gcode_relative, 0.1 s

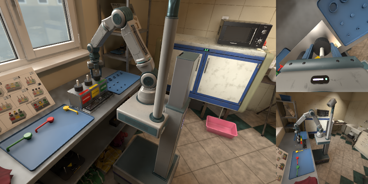R 518 21 966, 0 0 -100, -54 -84 0, 55. Base. Camera -290 776 1483, 41 -74 -52, -86 -51 5

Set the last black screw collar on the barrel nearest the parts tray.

G91 G1 X0.0 Y0.3 Z-0.1 A0.0 B0.0 C-12.1 S44.6
